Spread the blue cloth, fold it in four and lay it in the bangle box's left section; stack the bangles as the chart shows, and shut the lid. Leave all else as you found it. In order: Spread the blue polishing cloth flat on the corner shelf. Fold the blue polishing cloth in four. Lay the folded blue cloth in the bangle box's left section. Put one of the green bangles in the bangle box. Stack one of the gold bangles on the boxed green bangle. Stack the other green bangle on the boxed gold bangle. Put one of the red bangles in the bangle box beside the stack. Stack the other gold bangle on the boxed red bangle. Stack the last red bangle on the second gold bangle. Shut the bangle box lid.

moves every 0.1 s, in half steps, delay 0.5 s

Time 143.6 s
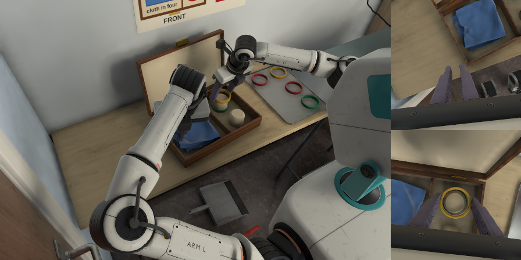C551 R526698449483595526583500556069e611642415 L488672378486597522597508524019e472618294

hold
R500494500
R500474500
R503452499500500500505
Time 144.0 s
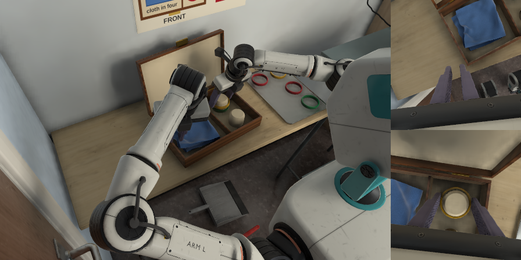C551 R526705449483595526583500556069e611645416 L488672378486597522597508524019e472618294

R512438500
R527438502500496500500
R553460505500484500500
R578484506500472500500
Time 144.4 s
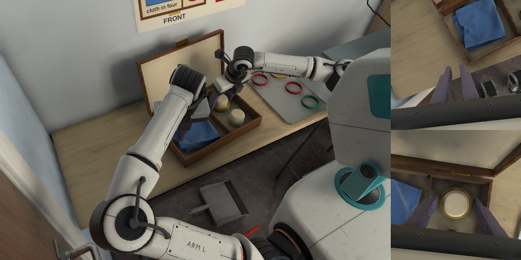C551 R526706449483595526583500556077e612646416 L488672378486597522597508524019e472618294

R601498508498466499500
R613500506498462499500
R620502508498462499500
R620502508498464499500
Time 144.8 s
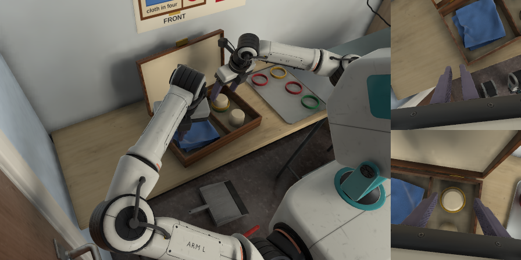C551 R528695449482595526582500557082e614640416 L488672378486597522597508524019e472618294

R620504508498464499500e615518488
R620504508498462499500e609518480
R621502509498462499500
R620502508498462499500
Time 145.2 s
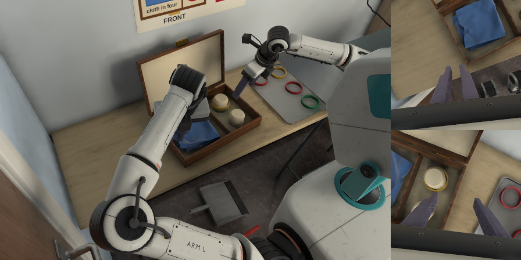C551 R550692451476595521566500575082e638641422 L488672378486597522597508524019e472618294

R612504505499462497500
R600508505499464497500
R587518507498476499500
R576530507498488499500
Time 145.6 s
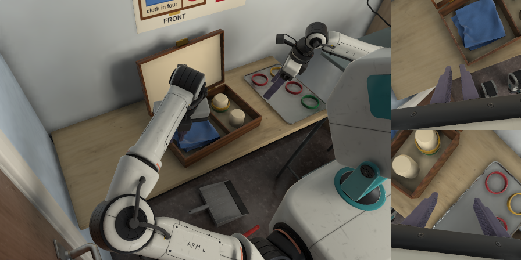C551 R576692453471595514542500591082e664646419 L488672378486597522597508524019e472618294

R562540505
R547542503
R525528501
R507508500
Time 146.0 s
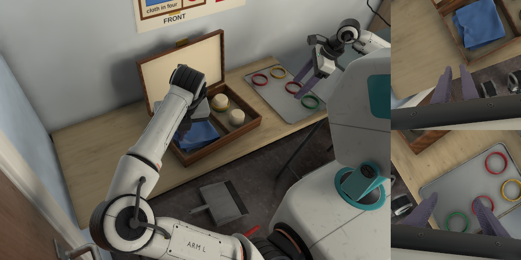C551 R600693454469595505515500599082e682651413 L488672378486597522597508524019e472618294

R500500500
hold
R500502500
R500518500
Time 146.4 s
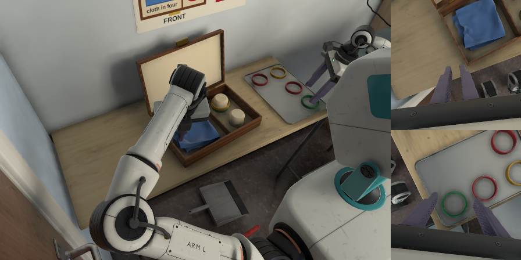C551 R614700455469595503510500600082e691655407 L488672378486597522597508524019e472618294

R502536501
R501540503
R499534502500500500482
R500520500
hold
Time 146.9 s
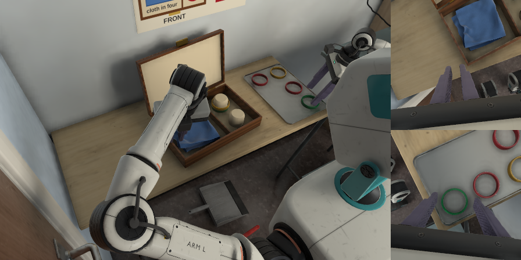C551 R615702455469595503510500600082e692656406 L488672378486597522597508524019e472618294

hold
hold
hold
R500496500502500501493
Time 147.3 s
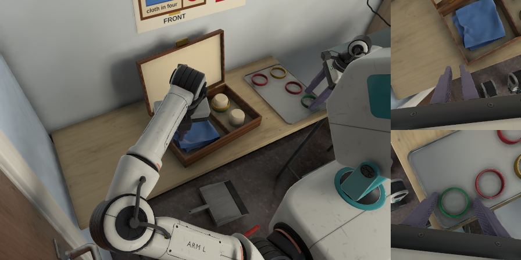C551 R615708455469595503510500600082e692658406 L488672378486597522597508524019e472618294

R500476500502500501504
R497450501500500500500e492482505
R487428499e479474515
R473420498500502500500e471472520
R453438497500512500500
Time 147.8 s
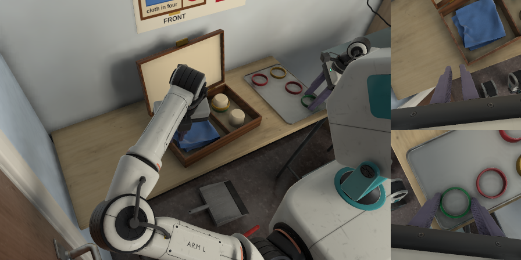C551 R615710455469595503510500600068e693658406 L488672378486597522597508524019e472618294

R432464496500524500500
R409486496500532500500
R391496494500536500500
R382502493500536500500
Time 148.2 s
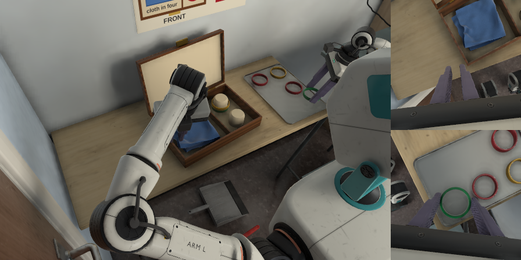C551 R613698455469595503510500599068e691655407 L488672378486597522597508524019e472618294

R380502492502538501500e410472532
R380502492502538501500
R380500492501536503500
R380502492501536503500
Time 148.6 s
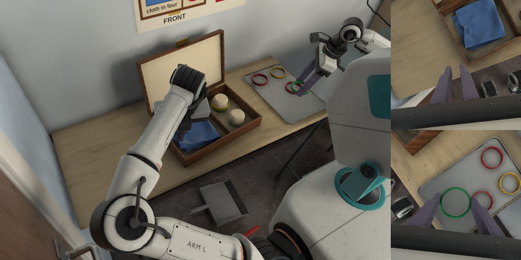C551 R597691454470595509529500596068e681650413 L488672378486597521597509524019e472618294

R382502493502538501500
R388502492502536501500
R395502492502534501500
R410506494502526501500
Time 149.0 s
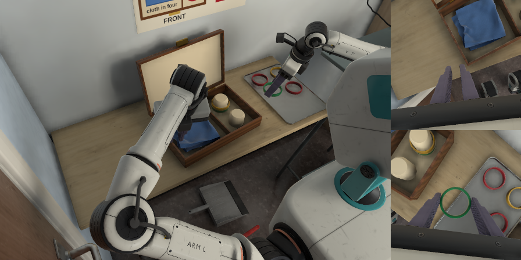C551 R570691453475595517554500584068e661644420 L488672378486597521597509524019e472618294

R422510497502518501500
R438514497501510503500
R450514497
R472510499
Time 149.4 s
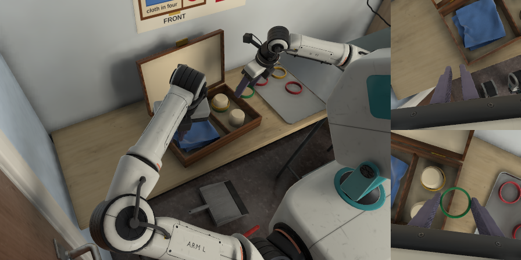C551 R545692451480595523575500566068e634641421 L488672378486597521597509524019e472618294

hold
hold
hold
R497512498
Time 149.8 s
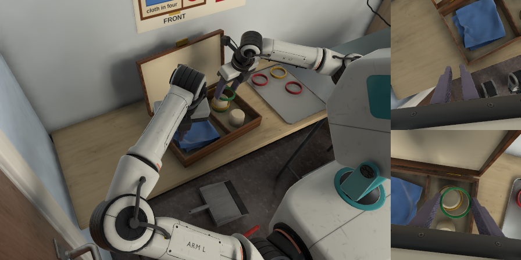C551 R529694450483595525583500556068e615641416 L488672378486597522597508524019e472618294

R497526498
R497538498
R500538500500500500510
R502522501500500500508
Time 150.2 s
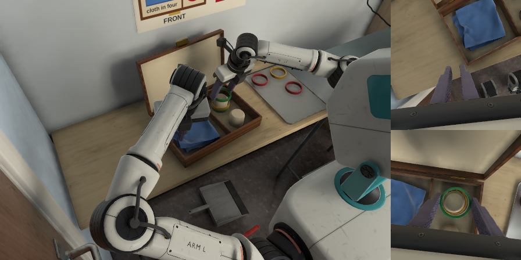C551 R527695450482595526583500556068e611642415 L488672378486597522597508524019e472618294

R500508500
hold
R500496500
R500474500
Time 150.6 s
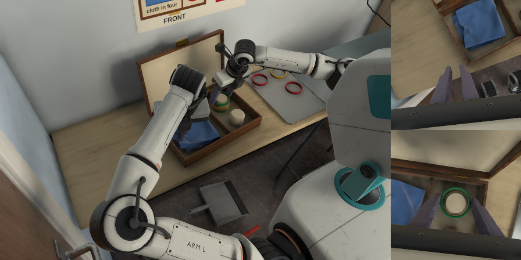C551 R526700449482595526583500557068e611644416 L488672378486597522597508524019e472618294

R504452500500498500505
R520448505500494500500
R540454515500490500500
R567474525500480500500
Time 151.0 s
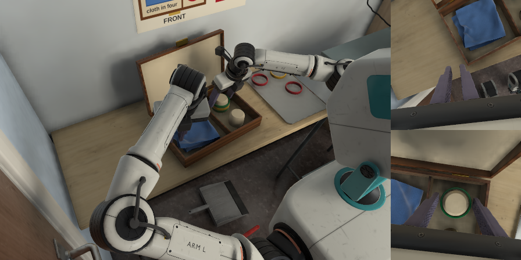C551 R526703449482595526583500556076e612645416 L488672378486597522597508524019e472618294

R589492531500474500500
R605502536498470499500e607506524
R609502536498468499500
R611500537500468500500
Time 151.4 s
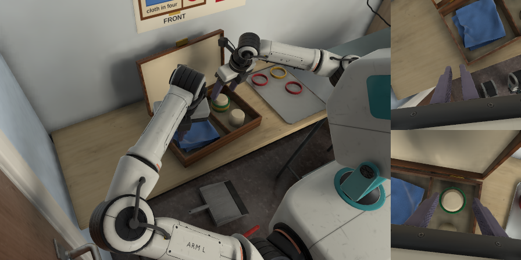C551 R529694450481595525581500559076e613642416 L488672378486597522597508524019e472618294

R611502537498468499500
R611502540499470497500
R610502539499468497500
R607502535498468499500
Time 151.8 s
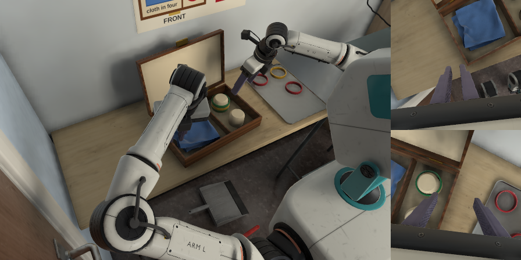C551 R549692457477595521567500574081e633641421 L488672379486597522597508524019e472618294

R601506534500468500500
R592516530500476500500
R579530528501486498500
R562540522
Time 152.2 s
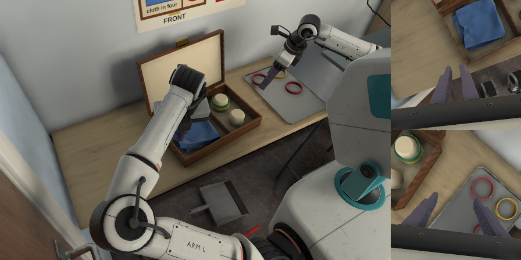C551 R574692466472595515548500588081e655645422 L488672378486597522597508524019e472618294

R544542516500498500500
R524528510
hold
R500500500
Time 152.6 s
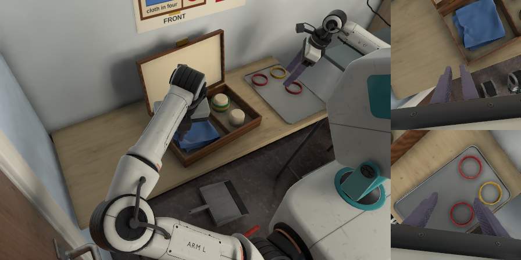C551 R595694473469595509529500596081e668650419 L488672378486597522597508524019e472618294

hold
R500502500
R502518501
R501536503e502506501
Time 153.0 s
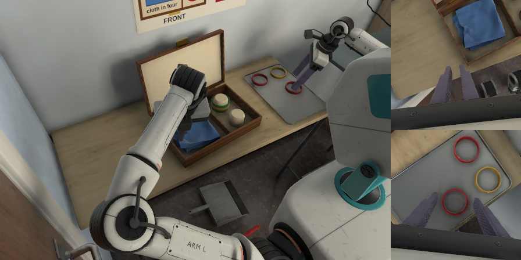C551 R603701476469595508527500596081e674654417 L488672378486597522597508524019e472618294

R501542503e502504501
R502534501500500500482e502506501
R502518501e503506499
R500506500e499502502
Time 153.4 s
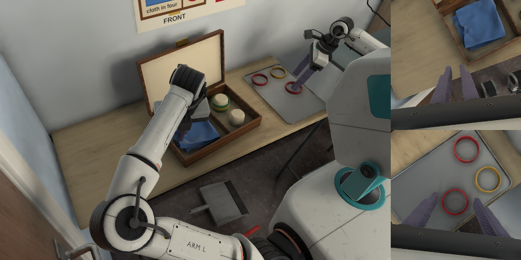C551 R603702476469595509527500596081e674654417 L488672378486597522597508524019e472618294

Re499504502
hold
hold
R500496500
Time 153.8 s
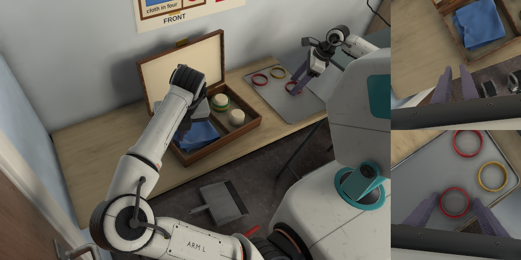C551 R603710476470595508527500596081e675655417 L488672378486597522597508524019e472618294

R500476500500500500493
R498450499500500500504
R488426493
R475418483501502498500
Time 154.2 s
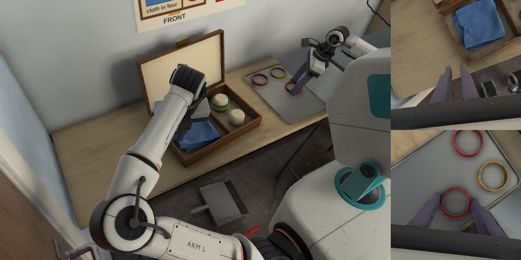C551 R603710476470595508527500596069e675656417 L488672378486597522597508524019e472618294

R456438468501514498500
R438466455498526499500
R422486443498532499500e475480506
R409496435499532502500e467478508
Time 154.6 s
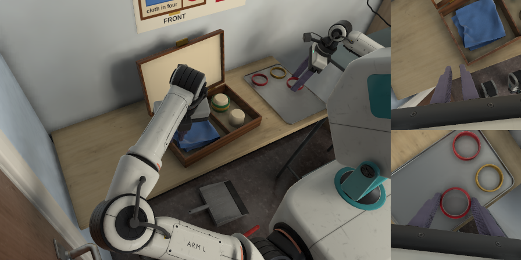C551 R603705476470595508527500596069e675654417 L488672378486597522597508524019e472618294

R405502430499532502500
R405504430499534502500
R406504428500534500500
R406502428500534500500
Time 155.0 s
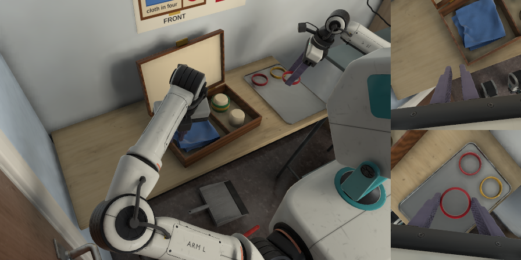C551 R594692469472595512537500593069e671649418 L488672378486597521597508524019e472618294

R408500432499532502500
R411502434499532502500
R422506440499526502500
R433510449500518500500e427482488
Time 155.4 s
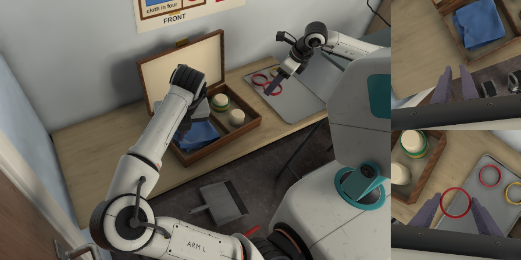C551 R571692453476595519562500579069e660644420 L488672378486597521597508524019e472618294

R447514460500510500500
R458514469
R477510484
R493502496
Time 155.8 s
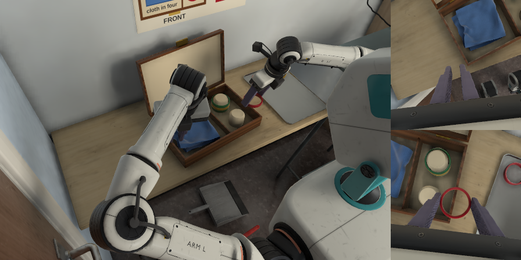C551 R551692438481595524579500562069e641640421 L488672378486597521597509524019e472618294

R500500500499500502500
R500500500
R500502500
R496512500
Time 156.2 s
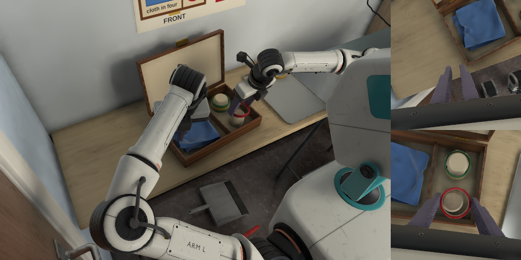C551 R541695430483595526582499557069e627637419 L488672378486597521597508524019e472618294

R494528499
R496540500
R500544500
R502546501
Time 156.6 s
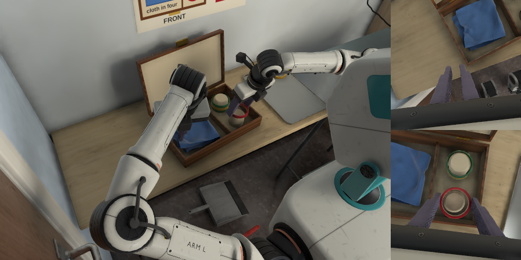C551 R540695430482595525582500557069e627638419 L488672378486597522597508524019e472618294

R500544500500500500510
R500528500500500500508
hold
hold
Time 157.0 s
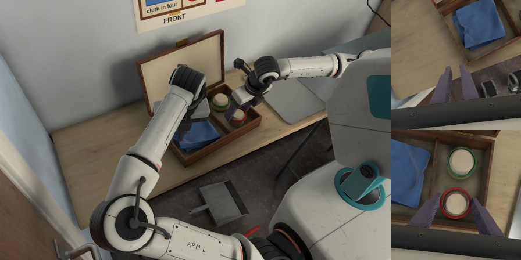C551 R539702429483595525582500557069e626640420 L488672378486597522597508524019e472618294

hold
hold
R500496500
R500476500
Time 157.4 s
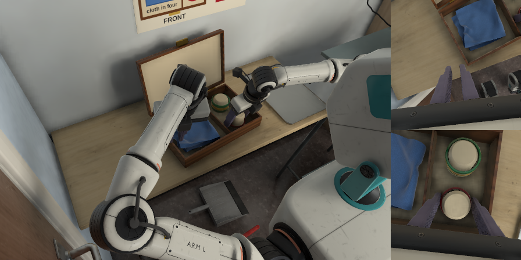C551 R540709430482595525582500557069e626644421 L488672378486597522597508524019e472618294

R500450500500500500505
R506426509
R519416526
R543444557
R563480585
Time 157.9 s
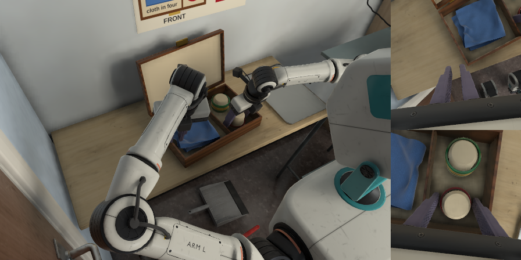C551 R540709430482595525582500557077e626644421 L488672378486597522597508524019e472618294

R571498598
R573500599
R573502599
R575502600e546510502
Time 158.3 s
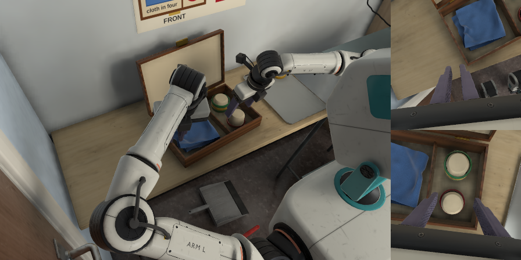C551 R542694432482595525582500557082e628638420 L488672378486597522597508524019e472618294

R573502599e538506500
R573500599
R573502599
R571502598
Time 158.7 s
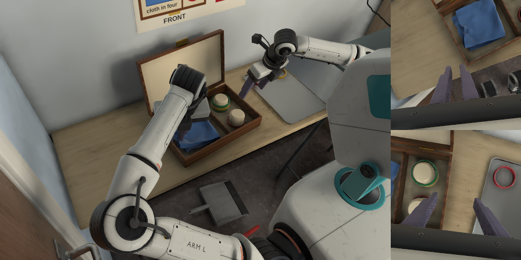C551 R556692452482595525582500557082e641641422 L488672378486597522597508524019e472618294

R571514595
R563526588
R550536568
R533540546
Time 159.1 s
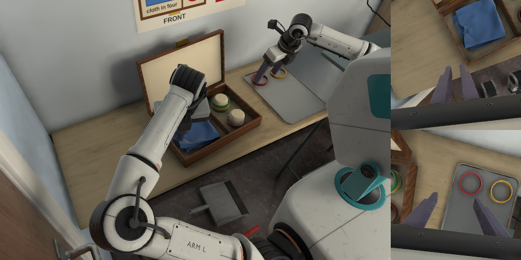C551 R570692471482595525582501557082e649643422 L488672378486597522597508524019e472618294

R516526524
hold
hold
hold
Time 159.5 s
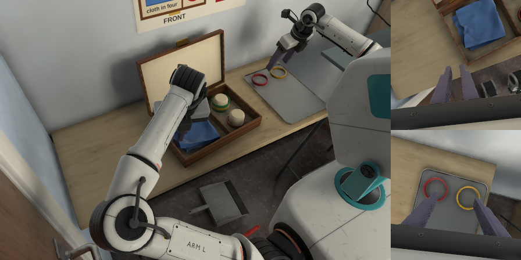C551 R588695494482595524582501557082e649646423 L488672378486597522597508524019e472618294

R499520502
R499538502
R500542500
R500534500502500501482
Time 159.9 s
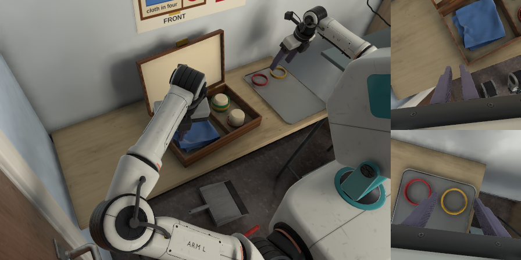C551 R592700500482595525582500557082e647649423 L488672378486597522597508524019e472618294

R500520500
hold
hold
R500502500
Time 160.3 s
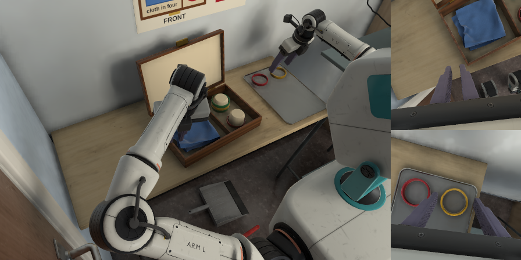C551 R592705501483595525582500557082e648651423 L488672378486597522597508524019e472618294

hold
R500498500
R500476500498500499494
R497450498
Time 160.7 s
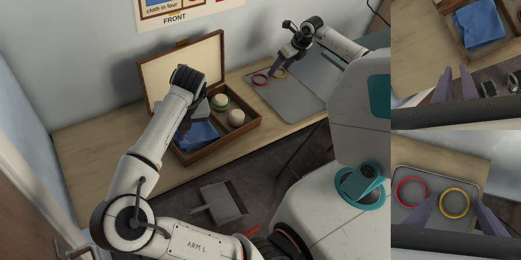C551 R592709501482595526582500557081e650653424 L488672378486597522597508524019e472618294

R489426484
R476418466
R455438440
R436470416500500500500
R429492405
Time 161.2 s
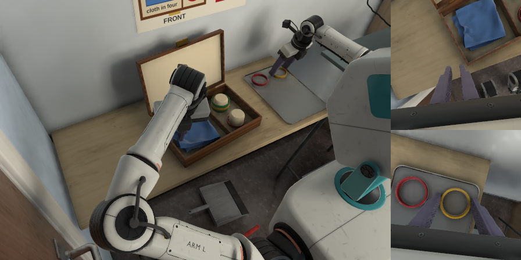C551 R592709501482595526582500557068e649652424 L488672378486597522597508524019e472618294

R429500402e500484496
R429500402
R429500402
R429500402
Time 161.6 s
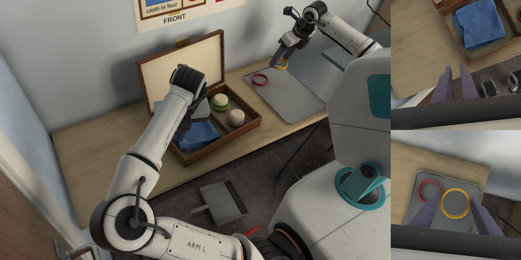C551 R587692493483595526582500557068e649645422 L488672378486597522597508524019e472618294

R429502402
R429502402
R428502404
R432504409
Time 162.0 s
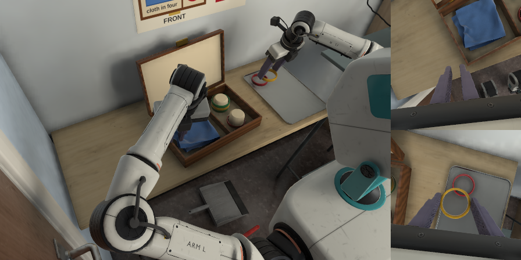C551 R571691472483595527583499556068e649642422 L488672378486597521597508524019e472618294

R438508417
R453514436
R467514454
R482510475
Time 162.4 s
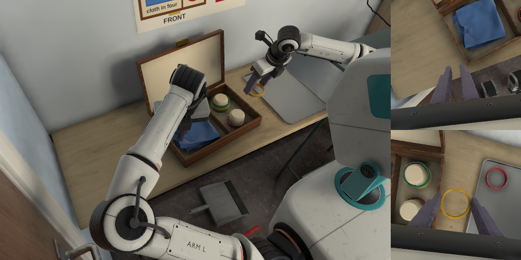C551 R556691451483595526583500556068e640639421 L488672378486597521597508524019e472618294

hold
hold
hold
hold
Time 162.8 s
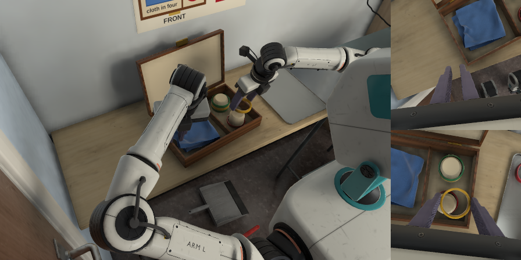C551 R542693433483595526583499556068e628638419 L488672378486597521597508524019e472618294

R497512501
R497524501
R498532499
R500534500
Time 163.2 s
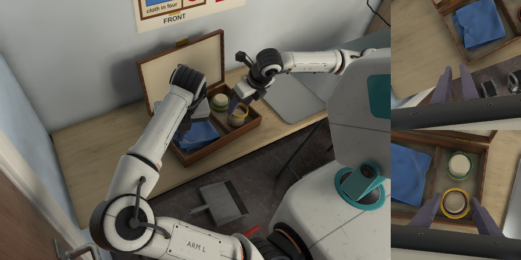C551 R540694430483595526583500557068e626638419 L488672378486597522597508524019e472618294

R500536500
R500534500500500500510
R500520500500500500509
hold
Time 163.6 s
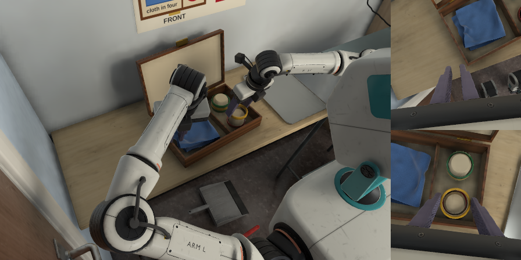C551 R540697430482595526582500557068e626639419 L488672378486597522597508524019e472618294

R500502500
R500496500
R500474500e500482496
R501450503500500500505e502470492
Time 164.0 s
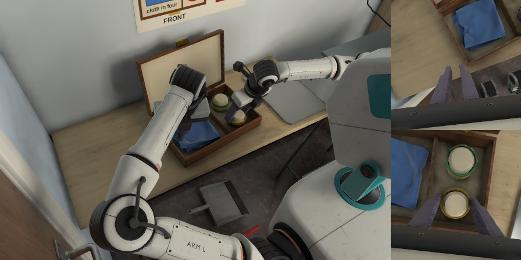C551 R540704430483595526583500556068e626643420 L488672378486597522597508524019e472618294

R508440514500506500500
R518444532500512500500
R531466557500526500500
R543488578500540500500
